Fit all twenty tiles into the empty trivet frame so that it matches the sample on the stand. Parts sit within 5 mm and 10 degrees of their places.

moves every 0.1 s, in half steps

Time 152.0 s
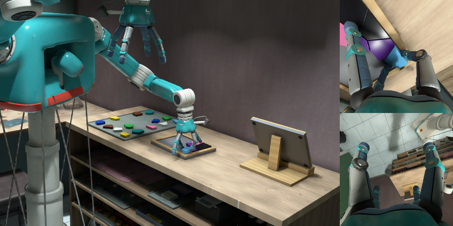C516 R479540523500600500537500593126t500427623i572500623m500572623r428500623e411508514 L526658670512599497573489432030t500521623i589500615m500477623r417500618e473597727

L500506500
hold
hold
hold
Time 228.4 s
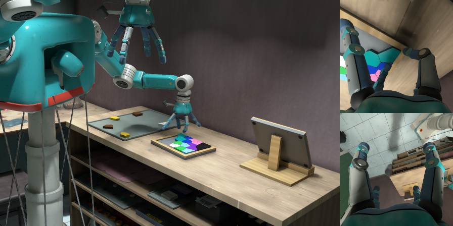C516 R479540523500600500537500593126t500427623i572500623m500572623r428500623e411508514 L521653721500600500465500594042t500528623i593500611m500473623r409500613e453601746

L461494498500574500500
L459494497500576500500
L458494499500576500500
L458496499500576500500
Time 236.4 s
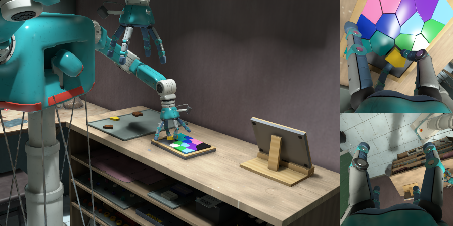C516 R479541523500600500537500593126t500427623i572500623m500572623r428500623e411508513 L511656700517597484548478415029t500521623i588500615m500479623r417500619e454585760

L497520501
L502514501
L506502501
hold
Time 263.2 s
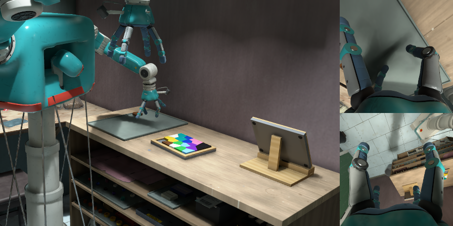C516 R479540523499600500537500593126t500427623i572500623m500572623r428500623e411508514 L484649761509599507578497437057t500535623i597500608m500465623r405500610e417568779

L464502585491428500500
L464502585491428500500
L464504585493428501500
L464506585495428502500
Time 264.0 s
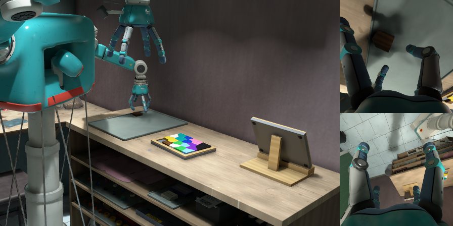C516 R479540523500600500537500593126t500427623i572500623m500572623r428500623e411508514 L469653797502600501591498541057t500535623i597500608m500465623r405500610e403572777

L474516561496444503500
L482518540499458502500
L490512520499478502500
hold
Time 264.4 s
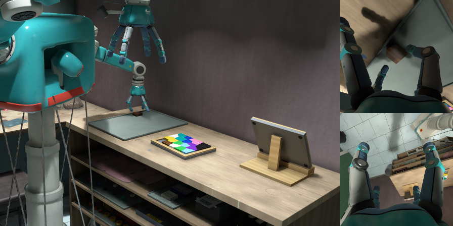C516 R479540523500600500537500593126t500427623i572500623m500572623r428500623e411508514 L466656805500600500578500563057t500535623i597500608m500465623r405500610e405575776

L499498502
hold
Lt500495500m500505500
L498508499t500494500
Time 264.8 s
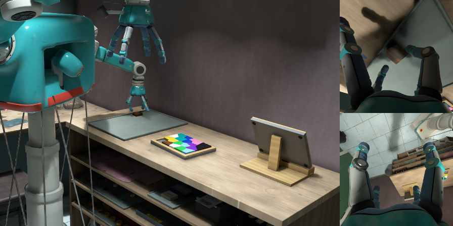C516 R479540523500600500537500593126t500427623i572500623m500572623r428500623e411508514 L466656805500600500578500562053t500533623i597500608m500466623r405500610e405575776

L499518497m500505500
L499526497t500494500m500506500
L498526499t500494500m500506500
L497516501t500494500m500506500
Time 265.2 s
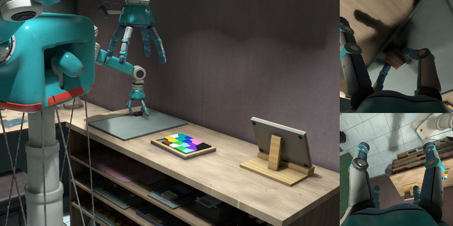C516 R479540523500600500537500593126t500427623i572500623m500572623r428500623e411508514 L466662804500600500578500562040t500526624i597500608m500472624r405500610e406578775

Lm500503500
L500498500t500496498i499500501m500506498r499500499
L500496500t500495498i496500503m500508497r502500501
L500482500t500494498i495500504m500510497r503500503
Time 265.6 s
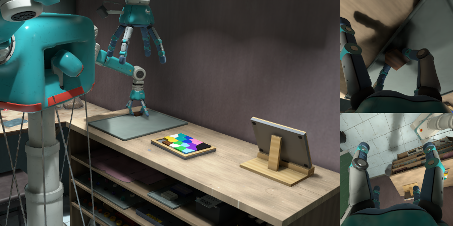C516 R479540523500600500537500593126t500427623i572500623m500572623r428500623e411508514 L466662804500600500578500562039t500525623i594500610m500473623r408500612e406578775

L502468496500504500500i495500504r503500503
L504462482503520499500i495500504r502500501e486482506
L511466465503538499500i495500504r502500501
L518472442501558498500i494500504
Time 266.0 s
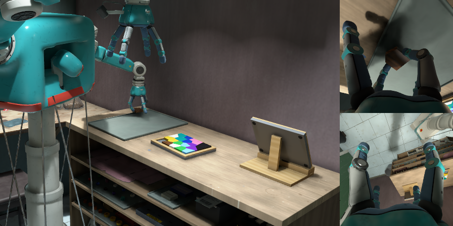C516 R479540523500600500537500593126t500427623i572500623m500572623r428500623e411508514 L467655799501600501589499546038t500525624i589500615m500474624r413500616e404574776

L525476423500572500500
L526482412502576501500
L529484411503576499500i497500501r497500498
L528488413503576499500
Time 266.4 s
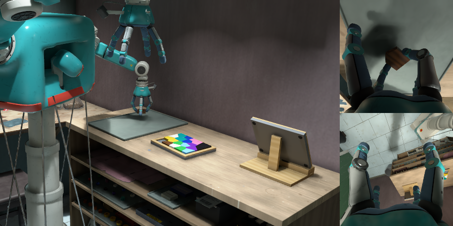C516 R479540523500600500537500593126t500427623i572500623m500572623r428500623e411508514 L473651781502600502600499491038t500525624i584500618m500474624r414500617e405569778

L529490411502576501500e530496504
L530492410502576501500e534496504
L530492410503576499500
L527492411502576501500
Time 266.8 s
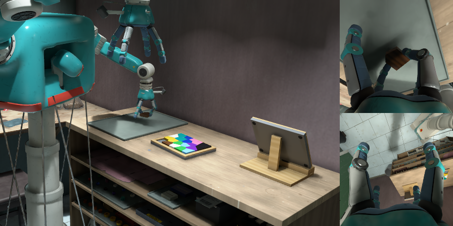C516 R479540523500600500537500593126t500427623i572500623m500572623r428500623e411508513 L479650761503600503579500438038t500525624i583500618m500474624r412500615e413567779

L527494411502576501500
L529496411502576501500
L529498411502574501500
L527498411504576500500e564518485
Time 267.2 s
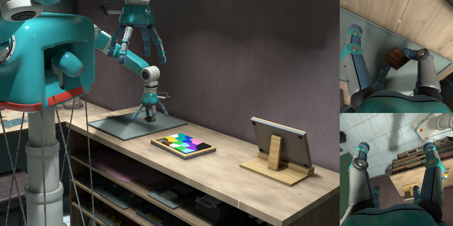C516 R479540523500600500537500593126t500427623i572500623m500572623r428500623e411508513 L486650742504600504533502405038t500525624i583500618m500474624r412500615e426568778

L527498411504576500500e562528479
L527498411504576502500e564532474
L527500411504576502500e565536468
L527502411504576502500e564538461
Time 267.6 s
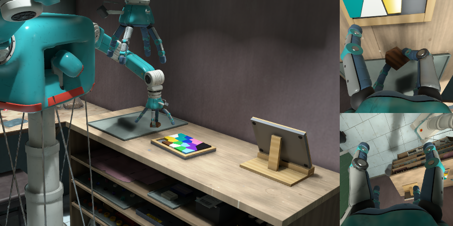C516 R479540523500600500537500593126t500427623i572500623m500572623r428500623e411508514 L492650723505600505476506403038t500525624i583500618m500474624r412500615e440574772

L527504411505576503500e564540456
L526506412505576503500e563540451
L525510414504574502500
L521514432504560502500
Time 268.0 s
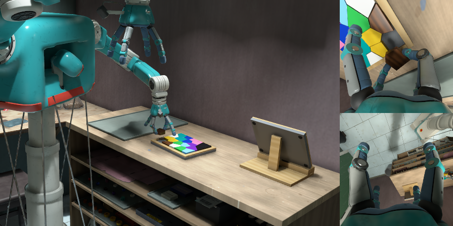C516 R479540523500600500537500593126t500427623i572500623m500572623r428500623e411508513 L497652705506600506429508430038t500525624i583500618m500474624r412500615e453583762

L513516455504544502500
L506510479502522501500
L499502493498506499500
hold
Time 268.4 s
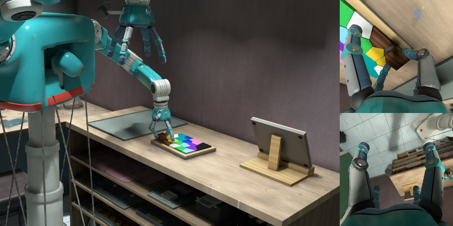C516 R479540523500600500537500593126t500427623i572500623m500572623r428500623e411508513 L499655700506600506419508442038t500525624i583500618m500474624r412500615e458585757

L499496502
L499496502500500500500
hold
L499500502
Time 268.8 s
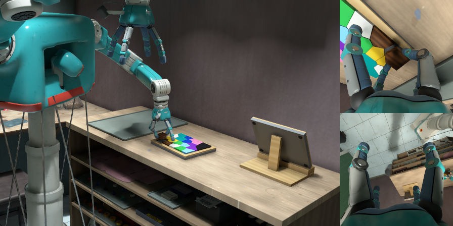C516 R479541523500600500537500593126t500427623i572500623m500572623r428500623e411508513 L499654701506600506419508442038t500525624i583500618m500474624r412500615e458585757

L499506502
L499510502499500502500
L499512502
L503508499
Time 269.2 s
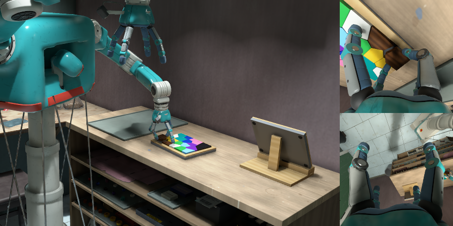C516 R479541523500600500537500593126t500427623i572500623m500572623r428500623e411508513 L499657701505600505419508442038t500525624i583500618m500474624r412500615e457586757

L506504496
L508498497
hold
hold
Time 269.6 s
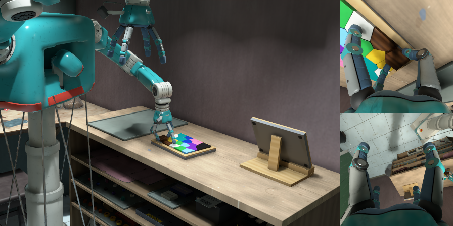C516 R479541523500600500537500593126t500427623i572500623m500572623r428500623e411508513 L500657700505600505419508442038t500525624i583500618m500474624r412500615e458587756

hold
L498498499
L496498498
hold
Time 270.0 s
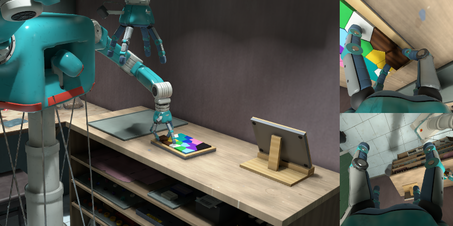C516 R479541523500600500537500593126t500427623i572500623m500572623r428500623e411508513 L500657700506600505419508442038t500525624i583500618m500474624r412500615e458587756

hold
hold
L496498500
hold
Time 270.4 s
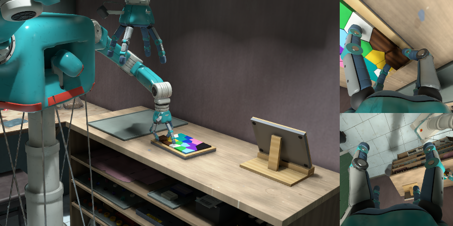C516 R479540523500600500537500593126t500427623i572500623m500572623r428500623e411508513 L500658700506600505419508442038t500525624i583500618m500474624r412500615e458587756

hold
hold
Lt500497499m500504499
L498494499t500501500m500501500
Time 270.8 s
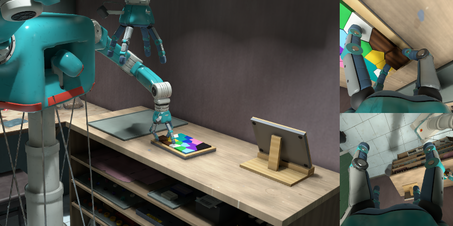C516 R479540523500600500537500593126t500427623i572500623m500572623r428500623e411508513 L500657700506600505419508442039t500525624i583500618m500473624r412500615e458587756

Lt500502500m500499500
L500492500t500503500m500497500
L499484502t500503500m500496500
L497470501t500507500i504500498m500492500r498500498
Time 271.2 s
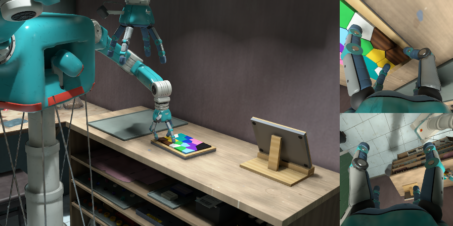C516 R479541523500600500537500593126t500427623i572500623m500572623r428500623e411508513 L500655700506600505419508442045t500529624i583500618m500470624r412500615e458586756

L488452501499500502500t500512499i507500496m500489499r495500496
L475434501496500503500t500510499i508500495r496500497
L449420504495500506500i508500494e486460533
L428414504495500506500i507500495r497500497
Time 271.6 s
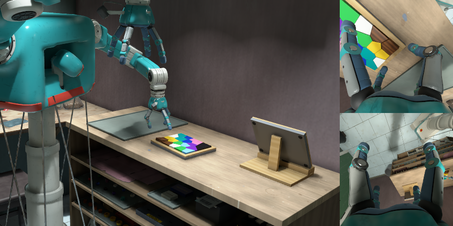C516 R479541523499600500537500593126t500427623i572500623m500572623r428500623e411508513 L492641700503600503419504441066t500540623i591500612m500461623r408500613e457579761

L428432504495500506500i506500496m500499500r496500497
L443454503
L468476502t500499500r494500495
Li501500499r497500497
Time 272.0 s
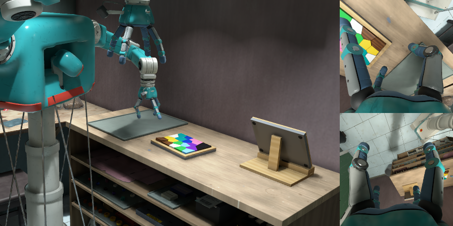C516 R479540523500600500537500593126t500427623i572500623m500572623r428500623e411508513 L482632701501600501419501441066t500540623i595500610m500460623r406500610e454572767

L500498500499500502500r497500497
L500498500
Lr498500498
L500498500500498500500t500496500m500504500
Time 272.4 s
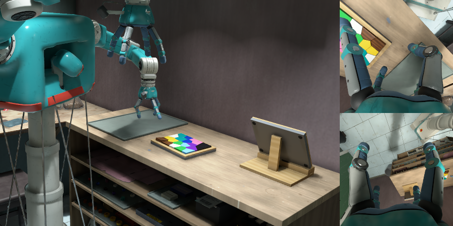C516 R479540523500600500537500593126t500427623i572500623m500572623r428500623e411508513 L482632701500600500419500441066t500539623i595500610m500460623r407500611e454572767

L505496498500482500500t500488500m500512500
L511498496500464500500t500488500
L517510493500446500500t500488500m500512500
L520526492500434500500t500488500m500512500
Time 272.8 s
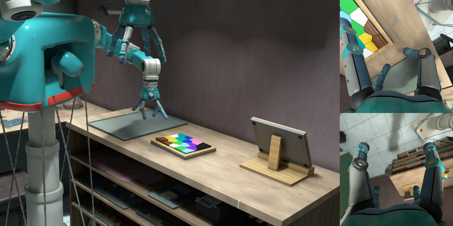C516 R479540523500600500537500593126t500427623i572500623m500572623r428500623e411508513 L485634699500600500441500419040t500526623i595500610m500472623r407500611e454575765

L518532491500430500500t500488500m500512500
L518534491500430500500t500490500m500512500
L517534493500428500500t500495500m500505500e487552476
L516536495500428500500t500497500m500506500e486552475
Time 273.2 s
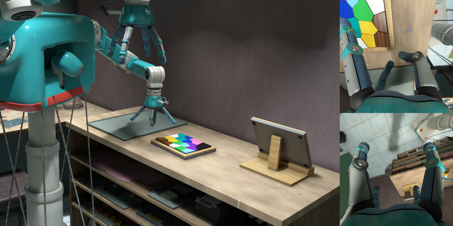C516 R479540523500600500537500593126t500427623i572500623m500572623r428500623e411508513 L489642697500600500490500401018t500515623i595500610m500483623r407500611e453585760

L514536494500430500500t500495498i501500499m500507497e486548475
L514536494500430500500t500499500m500503500e487546473
L514536494500430500500i502500498r498500498
L512534495501432498500
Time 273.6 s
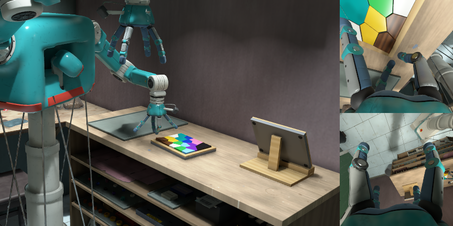C516 R479540523500600500537500593126t500427623i572500623m500572623r428500623e411508514 L493650696499600500541500409013t500513623i595500610m500487623r407500611e450595755

L508528497501444498500
L503520499500458500500r498500498
L500510500500478500500
Lr498500498
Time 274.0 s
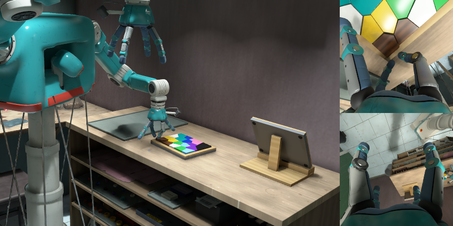C516 R479540523500600500537500593126t500427623i572500623m500572623r428500623e411508514 L493655696500600501563501422014t500513623i595500610m500486623r408500612e447600752

Lr496500496
hold
L500498500500498500500
L502502496500480500500
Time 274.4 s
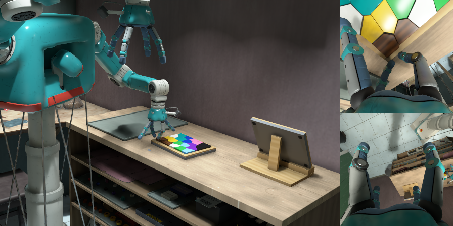C516 R479540523500600500537500593126t500427623i572500623m500572623r428500623e411508514 L494655696500600501565501424014t500513623i595500610m500486623r408500612e447600751

L504506493500464500500
L502510496500472500500
L500510500
L501506503
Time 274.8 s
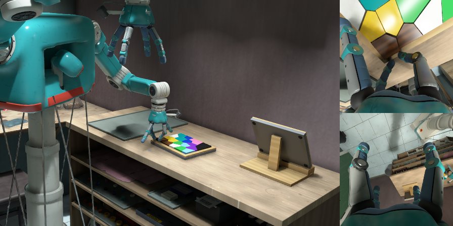C516 R479540523500600500537500593126t500427623i572500623m500572623r428500623e411508514 L494657695500600501576501435014t500513623i595500610m500486623r408500612e446603749

L504500506
L505496507
L505494507
L501486503e497500501
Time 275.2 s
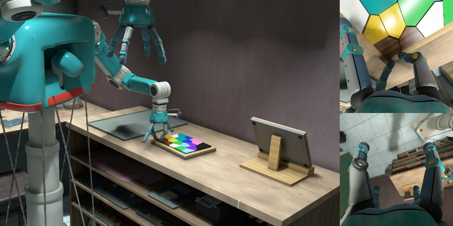C516 R479540523500600500537500593126t500427623i572500623m500572623r428500623e411508514 L495657696500600501576501435014t500513623i595500610m500486623r408500612e447602750

L496478498e498500499
L495482497
hold
hold
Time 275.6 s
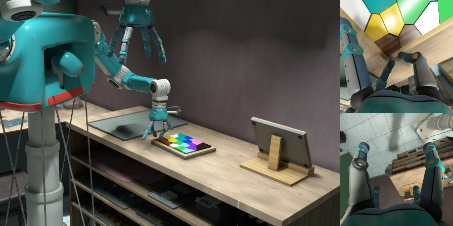C516 R479541523500600500537500593126t500427623i572500623m500572623r428500623e411508513 L495654696500600501576501435014t500513623i595500610m500486623r408500612e446602750

hold
L493476501t500508500m500492500
L486450502t500517500m500484500
L471432504t500523500m500476500e504472527
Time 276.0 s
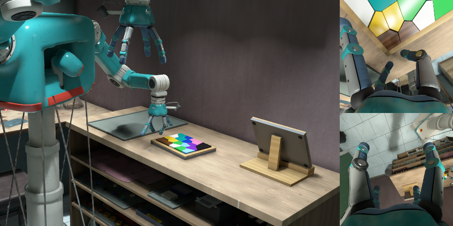C516 R479541523500600500537500593126t500427623i572500623m500572623r428500623e411508513 L493648696500600501576500435033t500524623i595500610m500478623r408500612e447601751

L455426504t500519500m500479500e513448545
L444424505e513436549
L440430504e512432547
L447446503e505450534
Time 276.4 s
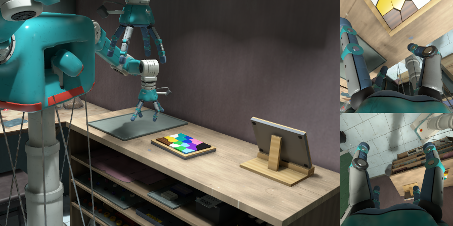C516 R479540523500600500537500593126t500427623i572500623m500572623r428500623e411508513 L481633697500600501576500435065t500539623i595500610m500461623r408500612e449588760

L460462504
L479480503
hold
L500496500
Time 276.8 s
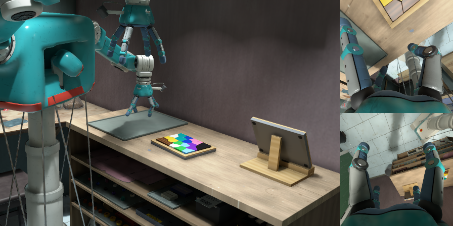C516 R479540523500600500537500593126t500427623i572500623m500572623r428500623e411508513 L477629697500600501576501435066t500539623i595500610m500460623r408500612e449585763

hold
hold
hold
hold
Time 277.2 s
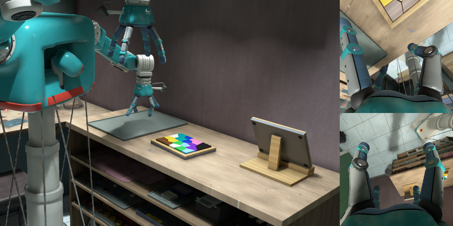C516 R479540523500600500537500593126t500427623i572500623m500572623r428500623e411508513 L478629697500600501576501435066t500539623i595500610m500460623r408500612e449585763

hold
hold
hold
hold
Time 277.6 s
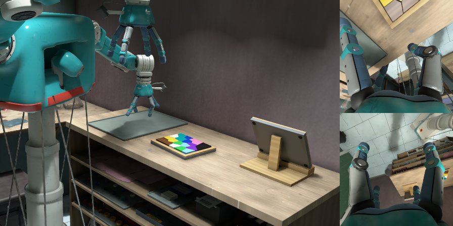C516 R479540523500600500537500593126t500427623i572500623m500572623r428500623e411508513 L478629697500600501576501435066t500539623i595500610m500460623r408500612e449585763

hold
hold
hold
hold
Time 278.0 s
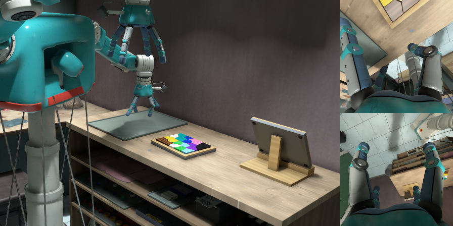C516 R479540523500600500537500593126t500427623i572500623m500572623r428500623e411508513 L478629697500600501576501435066t500539623i595500610m500460623r408500612e449585763

hold
hold
hold
hold
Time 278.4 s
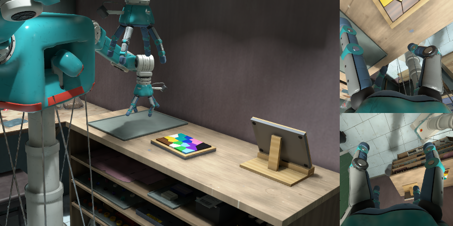C516 R479540523500600500537500593126t500427623i572500623m500572623r428500623e411508513 L478629697500600501576501435066t500539623i595500610m500460623r408500612e449585763

done
